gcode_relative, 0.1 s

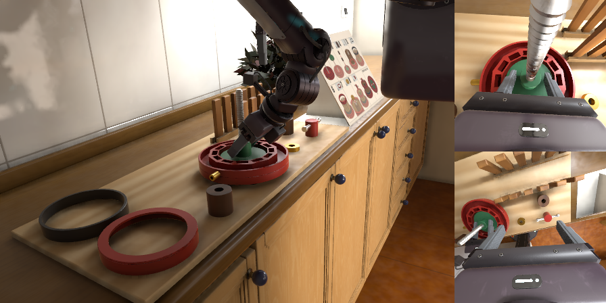R 471 -259 244, 0 0 -100, -17 -99 0, 110. L 455 -36 69, 70 -7 -71, -9 -100 1, 58. Base. Camera 12 644 360, 55 -76 -35, -83 -56 -7

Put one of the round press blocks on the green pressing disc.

T2 G91 G1 X-4.8 Y0.8 Z4.7
